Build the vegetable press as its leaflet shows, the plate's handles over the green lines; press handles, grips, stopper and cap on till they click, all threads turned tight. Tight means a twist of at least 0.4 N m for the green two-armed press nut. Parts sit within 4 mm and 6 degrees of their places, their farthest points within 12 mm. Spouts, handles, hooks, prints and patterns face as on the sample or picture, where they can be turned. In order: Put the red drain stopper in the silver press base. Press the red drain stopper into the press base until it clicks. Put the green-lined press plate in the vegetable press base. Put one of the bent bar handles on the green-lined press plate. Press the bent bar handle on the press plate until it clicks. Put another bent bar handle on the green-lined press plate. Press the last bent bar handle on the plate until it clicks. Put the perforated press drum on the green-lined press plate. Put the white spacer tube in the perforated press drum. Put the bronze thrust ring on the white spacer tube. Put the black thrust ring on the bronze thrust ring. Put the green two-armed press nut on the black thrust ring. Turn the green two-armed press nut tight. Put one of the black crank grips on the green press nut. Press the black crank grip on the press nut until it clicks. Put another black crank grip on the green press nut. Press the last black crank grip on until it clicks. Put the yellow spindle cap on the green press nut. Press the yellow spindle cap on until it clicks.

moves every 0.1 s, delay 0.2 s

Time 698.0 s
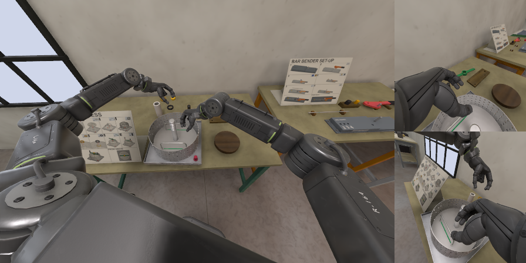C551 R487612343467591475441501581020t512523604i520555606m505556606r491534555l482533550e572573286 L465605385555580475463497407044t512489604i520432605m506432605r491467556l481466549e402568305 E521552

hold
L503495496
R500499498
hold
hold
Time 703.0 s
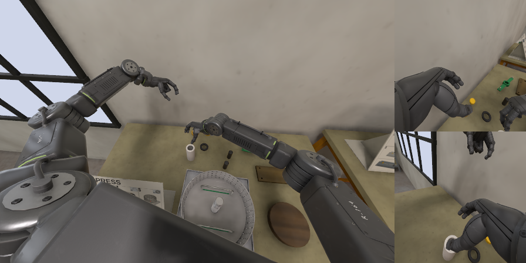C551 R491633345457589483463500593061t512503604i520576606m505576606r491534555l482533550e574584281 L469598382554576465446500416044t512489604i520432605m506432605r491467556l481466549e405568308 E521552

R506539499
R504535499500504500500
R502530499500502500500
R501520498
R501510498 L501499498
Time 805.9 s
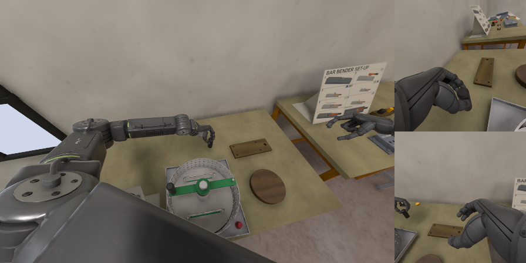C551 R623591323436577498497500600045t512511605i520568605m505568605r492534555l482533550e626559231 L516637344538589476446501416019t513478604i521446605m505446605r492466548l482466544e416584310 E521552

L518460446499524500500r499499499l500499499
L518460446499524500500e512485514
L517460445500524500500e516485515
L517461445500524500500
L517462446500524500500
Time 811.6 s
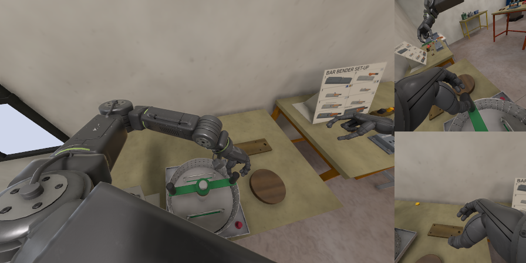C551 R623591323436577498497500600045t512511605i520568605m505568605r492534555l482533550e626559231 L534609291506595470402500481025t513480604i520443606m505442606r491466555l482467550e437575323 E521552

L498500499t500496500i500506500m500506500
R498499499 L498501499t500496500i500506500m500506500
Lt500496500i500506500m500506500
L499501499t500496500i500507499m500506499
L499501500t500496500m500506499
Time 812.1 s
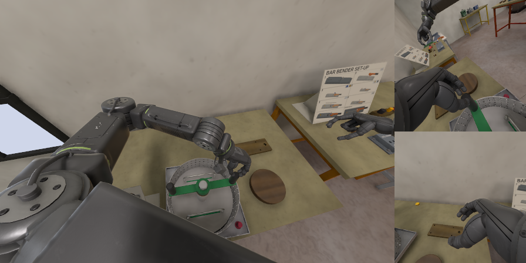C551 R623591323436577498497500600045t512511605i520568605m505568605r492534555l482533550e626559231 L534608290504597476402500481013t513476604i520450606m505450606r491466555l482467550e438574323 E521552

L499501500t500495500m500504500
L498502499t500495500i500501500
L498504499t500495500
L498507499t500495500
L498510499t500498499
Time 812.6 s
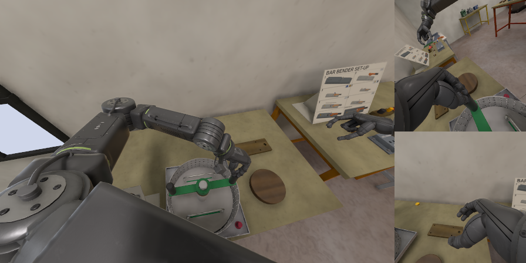C551 R623591323436577498497500600045t512511605i520568605m505568605r492534555l482533550e626559231 L534609291504597476402500481000t513469604i520458605m505459605r491466555l482467550e438574323 E521552

L498512499t500494498i499503499m500501500
L497514499t500495498r500500498l500499498
L497516499t501489496i498505498m500503499l501500498
Lt501483493i498508497m499506498r500500498l501500498
L498516499t501482493m499507498r500500498l501500498
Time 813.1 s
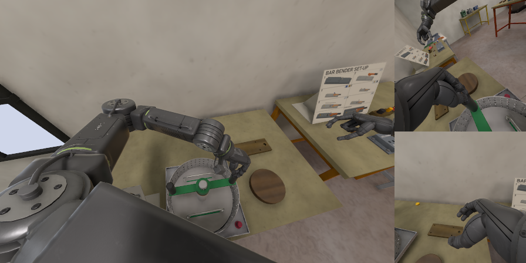C551 R623591323436577498497500600045t512511605i520568605m505568605r492534555l482533550e626559232 L534610291505597476402501482000t513467604i520459605m505460603r491466555l482467549e438575324 E521552

Lr500500498
Lt501487494r500500498l500500498
Lr500500498l500500498
Lt500489495r500500498
L502509500t500489496r500500498l500499498
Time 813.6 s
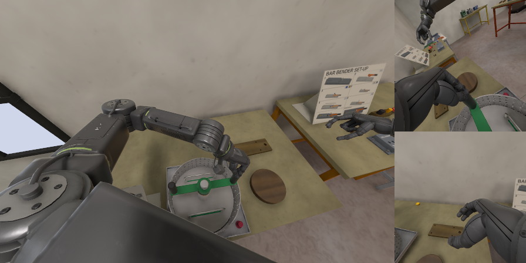C551 R624591324437577498497500600045t512511605i520568605m505568605r492534555l482533550e628559233 L535611291505597476402500482000t514460602i522458606m504464602r492466552l482467547e440575324 E521552

L500500499r500499498
L499489499
L498477499r500499499l500499499
L493473505500497499500t500492496i497506497m500498500
L484482514499491498500t499509501i499493501m501484503r500500502l500500501
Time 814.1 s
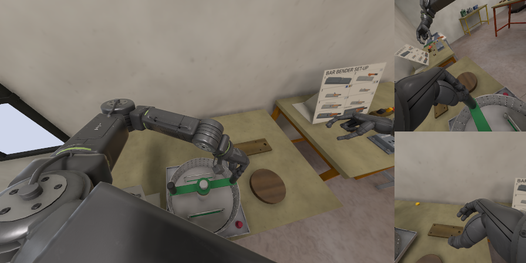C551 R624591323436577498497500600045t512511605i520568605m505568605r492534555l482533550e627559232 L533610291504597476402500481000t514460602i522458605m504465602r492465548l482466544e438575323 E521552

L476497526499485498500t499527503i500476502m501473504r500501506l501501505
L472512536499481497500t499534502i500474500m501471503r500501504l500501504
L470521542499478497500i500481499m500476501l501502503
L469526544499477497500i498488498r500500502l500501502
L468527544499477498500
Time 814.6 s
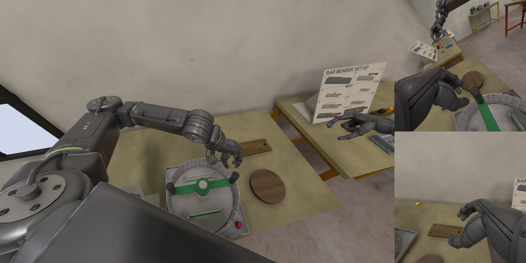C551 R623591323436577498497500600045t512511605i520568605m505568605r492534555l482533550e626559231 L529604296509597476404501471016t513474605i522444607m505446605r492466552l482466546e428572321 E521552

L468527544499477498500e463501479
L468526544499476498500r500500502l500500501e467500480
L468526544499476497500e472500481
L468527544499476497500
L468527543499477497500
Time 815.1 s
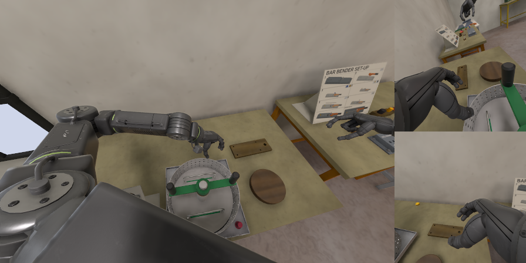C551 R623591323436577498497500600045t512511605i520568605m505568605r492534555l482533550e626559231 L517615314520596478419504442053t513494604i520428605m505428605r492466554l482467549e411574312 E521552

L468527543500476498500
L468526543500476498500
L468526543500476498500
L469526544499476497500
L469527544499476497500
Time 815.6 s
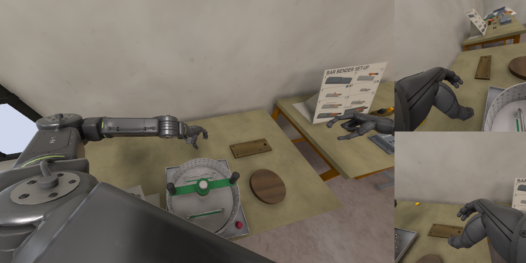C551 R623591323436577498497500600045t512511605i520568605m505568605r492534555l482533550e627559231 L503627335531594486446505416054t513494604i520427605m505428605r492466556l482468550e403575305 E521552

L469526544499476497500
L469526543499476497500
L470526543500476498500
L470527543500476498500e509513501
L470527543499476498500
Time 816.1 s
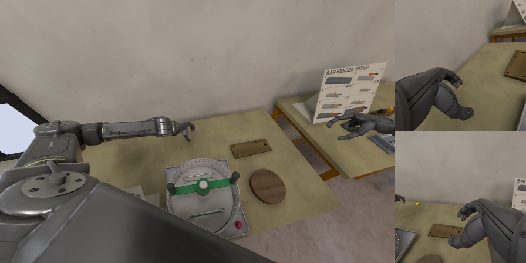C551 R623591323436577498497500600045t512511605i520568605m505568605r492534555l482533550e627559231 L490638353538592496477505403054t513494604i520427605m505428605r492466556l482468550e401578301 E521552

L470526544499476497500
L470526543499476497500
L470526543500476497500
L471526543500476498500
L473525541499476498500
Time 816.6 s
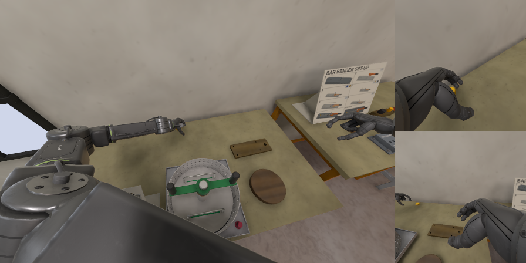C551 R623591323436577498497500600045t512511605i520568605m505568605r492534555l482533550e627559231 L477649372541591507511503401054t513494604i520427605m505428605r492466556l482468550e405584302 E521552

L475524538499476498500
L478524533499478498500
L480523530500482498500
L485525523500487498500
L490527516500492499500e528512507
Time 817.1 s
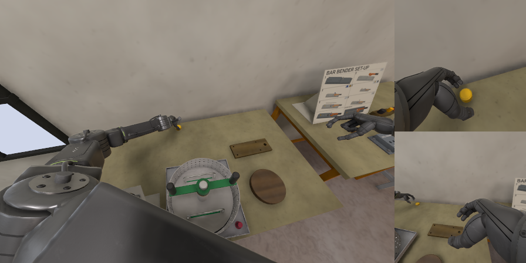C551 R623591323436577498497500600045t512511605i520568605m505568605r492534555l482533550e627559231 L467658387540590518540501408054t513494604i520427605m505428605r492466556l482468550e415591304 E521552

L495524508e524509506
L498515503
hold
hold
L500500499
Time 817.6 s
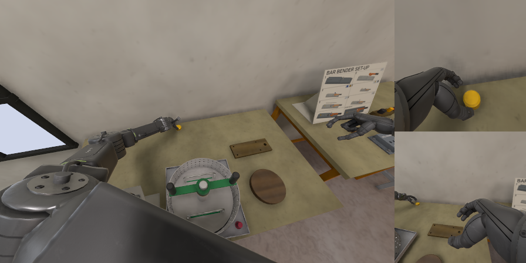C551 R623591323436577498497500600045t512511605i520568605m505568605r492534555l482533550e627559231 L461669396539589524553499415054t513494604i520427605m505428605r492466556l482468550e424596306 E521552

hold
hold
L504506502
L509512504t500496500i500503500m500503500
L510517505t500494500i500505500m500505500
L509518504t500494500i500505500m500505500
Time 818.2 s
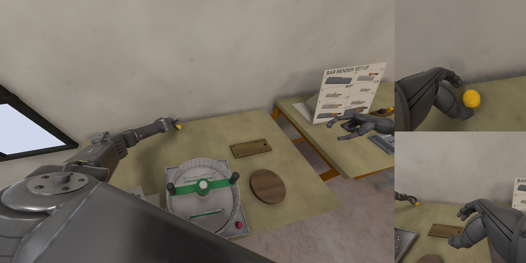C551 R623591323436577498497500600045t512511605i520568605m505568605r492534555l482533550e627559231 L461671396538589524553500415054t513494604i520427605m505428605r492466556l482468550e425596306 E521552

L505513502t500495500i500505500m500505500
Lt500495500i500505500m500505500
Li500505500m500505500
Lt500496500i500505500m500505500
Lt500499500i500501500m500501500
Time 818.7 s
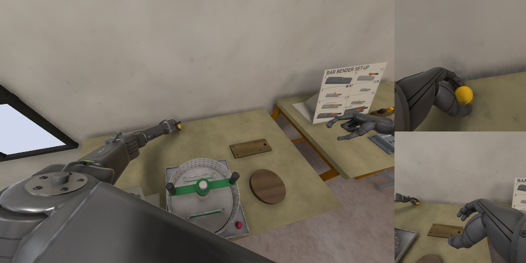C551 R623591323436577498497500600045t512511605i520568605m505568605r492534555l482533550e626559231 L464676398538589524553500415040t513487604i520435605m505434605r492466556l482468550e434599308 E521552

Lt500493499i500502499m500503499r500500499
Lt501487498i500505499m500505498r500500497l501499498
Lt501484497i499507499m500507498
L499496499
L499488499i499508499m499508499r500500498l500500498
L500478497t500488498i499507499m499507499r500500498
L502468491t500490499i500506499m500506499r500500498l500500498
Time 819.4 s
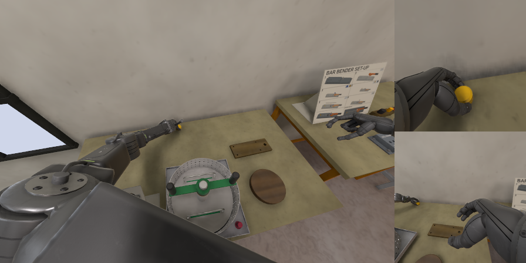C551 R623591323436577498497500600045t512511605i520568605m505568605r492534555l482533550e626559231 L465677398538589524553500415036t513485604i520437605m506436605r492466553l483467548e434599308 E521552

L503465486500503500500r500500498l500500498
L505469481500509500500t501488498r500500498
L507476477500515500500t501486497i499506499m500507498r500500498l500499498e468484496
L509481474500520499500t501484497i499507499r500500498e470482496
L509482471500523499500t501485497r500499498
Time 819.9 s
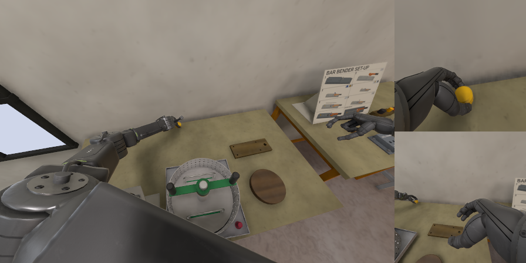C551 R623591323436577498497500600045t512511605i520568605m505568605r492534555l482533550e627559231 L466666395539589523551500414036t513485604i520437605m506436605r492466550l482467545e423595306 E521552

L510482468500524499500l500499499
L511482465500525500500
L512482463499525500500
L512481463499525500500r499499499
L512482463499525499500
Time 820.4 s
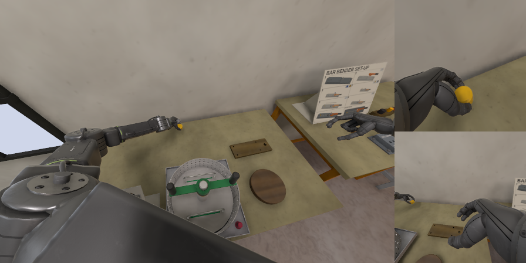C551 R623591323436577498497500600045t512511605i520568605m505568605r492534555l482533550e627559231 L470658383544589511523501403035t513485604i520437605m506436605r492465548l482465543e411588303 E521552

L512481463500525499500
L513481462500525499500
L513481462500524499500
L513481462499524500500
L513481463499524500500
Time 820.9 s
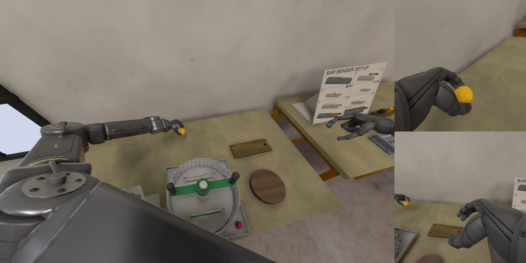C551 R623591323436577498497500600045t512511605i520568605m505568605r492534555l482533550e627559231 L476650368544589495488500401035t513485604i520437605m506436605r491464547l482465543e402579302 E521552

L513481463499525499500
L514481463500525499500e497476506
L514481463500525499500e497480504
L514481462500525500500e498485503
L514481462500525500500
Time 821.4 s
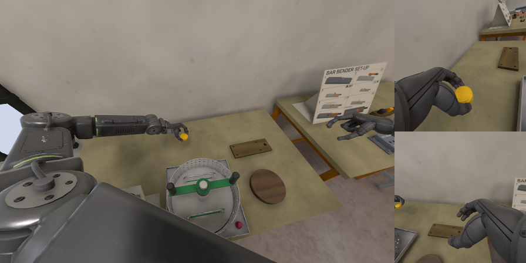C551 R623591323436577498497500600045t512511605i520568605m505568605r492534555l482533550e627559231 L481643353540589480455500411035t513485604i520437605m506436605r491464547l482465543e399569303 E521552

L514481462500524500500
L514481463499524499500
L515480463499525499500
L515480463499525499500
L515480462500525500500
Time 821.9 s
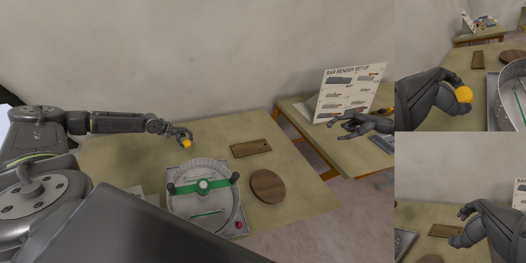C551 R623591323436577498497500600045t512511605i520568605m505568605r492534555l482533550e627559231 L487636337531590468428500431035t513485604i520437605m506436605r491464547l482465543e397564303 E521552

L515481462500525500500
L514481462500525500500
L514481462500524499500
L514481463500524499500
L514481463499524500500
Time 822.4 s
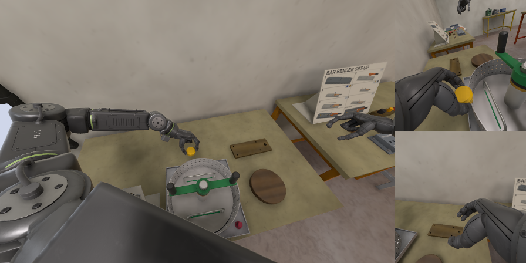C551 R623591323436577498497500600045t512511605i520568605m505568605r492534555l482533550e627559231 L493628322518589459408500460035t513485604i520437605m506436605r491464547l482465543e399564304 E521552

L514481462499524500500e517499515
L514481462499524500500e518498516
L514482463500524500500
L513483463500524500500
L512484465500524500500
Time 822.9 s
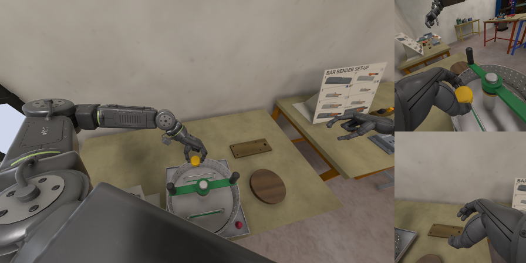C551 R623591323436577498497500600045t512511605i520568605m505568605r492534555l482533550e627559231 L499620307503589455400500493035t513485604i520437605m506436605r491464547l482465543e404564309 E521552

L511486468500524500500t502490498i499505499m499505499r500499500
L510489470499523500500
L510492471500520500500
L509501474499515500500
L506513481500510500500
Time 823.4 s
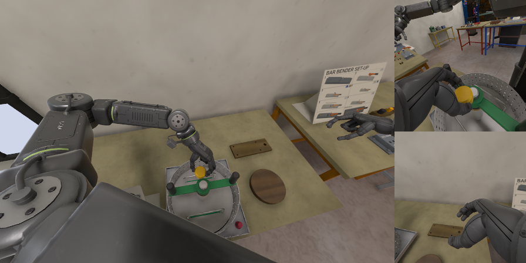C551 R623591323436577498497500600045t512511605i520568605m505568605r492534555l482533550e626559231 L504614293488589457404500527036t514485604i520437605m505436605r491464547l482465543e414565316 E521552

L503518489500506499500
L500514495500503499500t499489498
hold
hold
L499500499
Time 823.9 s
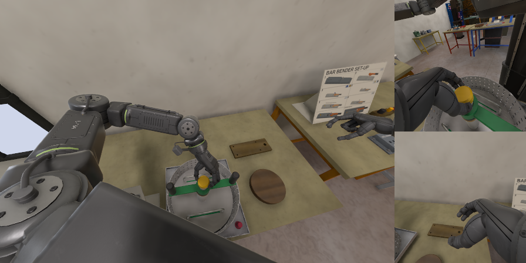C551 R623591323436577498497500600045t512511605i520568605m505568605r492534555l482533550e626559231 L506618286481589459409500541036t514485604i520437605m505436605r491464547l482465543e421568319 E521552

hold
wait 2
L499502498501500499500e501498501
L498504498502500498500
L498506498
L498508499502500499500
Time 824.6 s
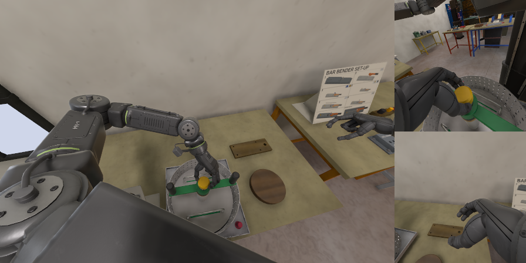C551 R623591323436577498497500600045t512511605i520568605m505568605r492534555l482533550e626559231 L506619286482590459409500542036t513485604i520437605m505436605r491464547l482465543e421569319 E521552

L499509499
L499509499t500492499i500504499m500504499
L499506499t500497500i500501500m500501500
L498503499t500501500i500499500m500499500
Lt500501500m500499500
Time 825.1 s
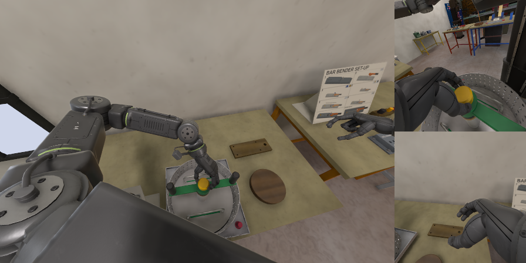C551 R623591323436577498497500600045t512511605i520568605m505568605r492534555l482533550e626559231 L506622286483590461409501542036t513485604i520437605m505436605r491464547l482465543e421569319 E521552

Lt500502500i500498500m500498500
Lt500502500i500497500m500497500
Lt500505500i500495500m500495500r500501501l500501501
Lr500500503l500500502
Li500497500r500501504l500501503
Lr500503504l501502503
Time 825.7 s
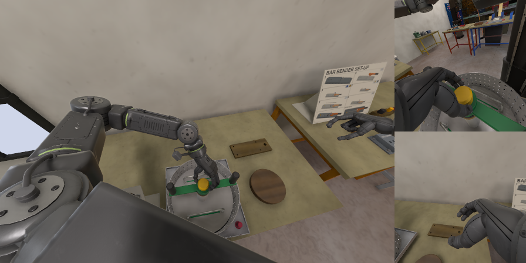C551 R623591323436577498497500600045t512511605i520568605m505568605r492534555l482533550e626559231 L506623286483591461409501542046t513490604i520432605m505431605r491464548l482465543e420570319 E521552

Lr500502504l501502504
Lr500501504
Ll500500502
Ll500500501
Lr500500501l500500501
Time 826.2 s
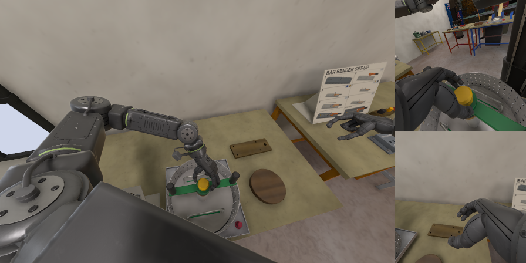C551 R623591323436577498497500600045t512511605i520568605m505568605r492534555l482533550e626559231 L506623286483591461409501542049t513492604i520430605m505430605r492466554l482467548e420570319 E521552

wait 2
L499494499
L498489499502500499500
L498486499506500497500
L498488498511500495500t500496500i500503500m500503500
L498490497513500494500t500491500i500509500m500508500
L498492496512500494500t500487500i500512500m500512500
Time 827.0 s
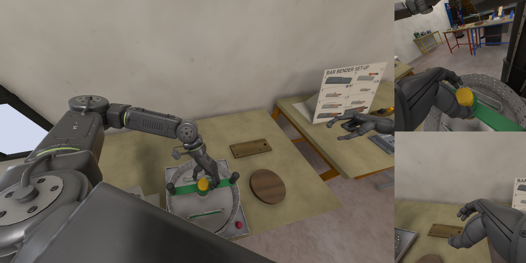C551 R623591323436577498497500600045t512511605i520568605m505568605r492534555l482533550e626559231 L506620286484592463409501542050t513492604i520430605m505430605r492466555l482467550e420568318 E521552

L499495497509500496500t500488500i500512500m500512500
Lt500490500i500510500m500511500
L499500499t500495500i500505500m500505500
Li500504500m501504500
Lt500497500
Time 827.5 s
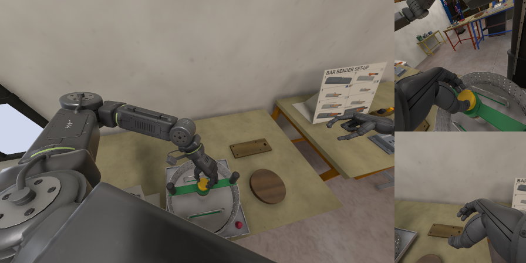C551 R623591323436577498497500600045t512511605i520568605m505568605r492534555l482533550e626559231 L506618285490597477409500542024t513479604i520443605m505442606r492466555l482467550e417566318 E521552

L499501499t500497499i500502499m500503499
Lt500499500i500501500m500501500
L499501499t500499500i500499500
Lm500499500
L499501499
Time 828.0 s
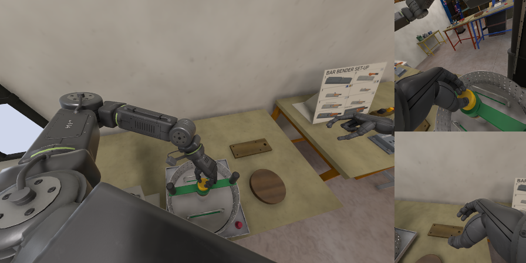C551 R623591323436577498497500600045t512511605i520568605m505568605r492534555l482533550e626559231 L506618285490597478409500542012t513473604i520449605m505449605r492466555l482467550e417566318 E521552

hold
L499502499
L499504499
L499507500
L499509500
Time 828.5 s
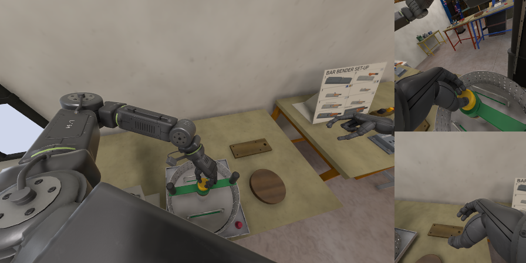C551 R623591323436577498497500600045t512511605i520568605m505568605r492534555l482533550e626559231 L506618285490597478409500542012t513473604i520447605m505449604r492466555l482467550e417566318 E521552

L498511500m500497502
L498513500t500497500i500501500m500498502
L498514500t500491498i499503499m500501501r500500498l500500499
L498514500t501486496i499506498m499504500l501500498
Lt501483494i499506498m499505499r500500497
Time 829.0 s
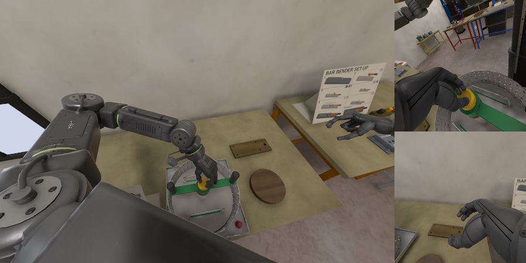C551 R623591323436577498497500600045t512511605i520568605m505568605r492534555l482533550e627559232 L506619286490597478409500542012t514473604i520448605m506449603r492466555l482467550e418567319 E521552

L498514499l501499498
Lt500486495m500502500r500500498l501500498
Lt499488496m500500501r500500498l500500498
hold
Rt500494500i500505500m500506500 L500506497t498493499i500499501r500500498l500500498
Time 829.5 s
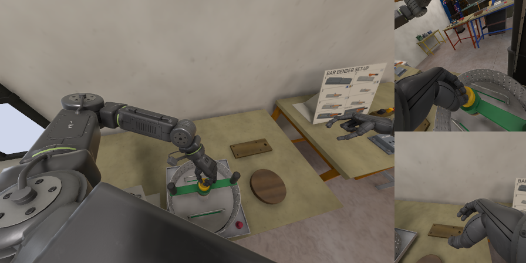C551 R624591323436577498497500600045t512511605i520568605m505568605r492534555l482533550e627559232 L506620286490597479409500542000t516467602i519454603m505454601r492466552l483467546e419566318 E521552

Rt500488500i500511500m500511500 L498497500m500497503r500500498e498495500
Rt500484499i500516500m500516500 L497485502t498495499r500500498l500499498
Rt500487499i500510500m500512500 L497472504t498499500i501498501m500497503r500499498
Ri500506500m500507500 L493466514498496500500t499505502i501497502m500495503r500499499
Ri500502500 L486471530496490499500t498520505i501483503m501482504r500500503l500500502
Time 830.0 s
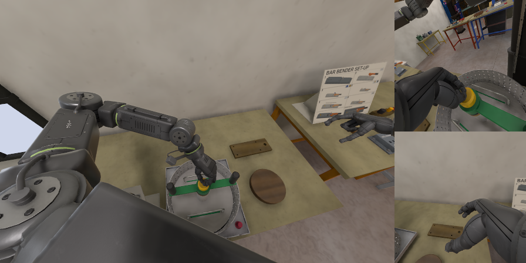C551 R623591323436577498497500600066t512500605i520579606m505579605r492534555l482533550e626559232 L505619286490597478409500542000t515462601i519453604m505454602r492467549l482467544e417565318 E521552

L479480547494484499500t499537504i501468502m501471503l500499504
L474487559493481498500t499539501i500467500m500469501r500500506l500501505
L472491564492479498500m500478498
L472492566492479498500m500489498l500500501
L473492566492479499500r500500502l500500501
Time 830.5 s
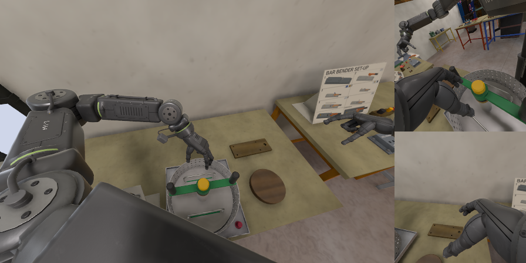C551 R623591323436577498497500600080t512493604i520585605m505585605r492534555l482533550e627559231 L499608302496595470403503525066t513500606i520419607m505421607r492466553l482467548e407560313 E521552

L472492566492479499500
L473492566493479499500l501501502
L472492566493479499500e498496499
L474493560493480499500e501495502
L478494553494482499500e504497504
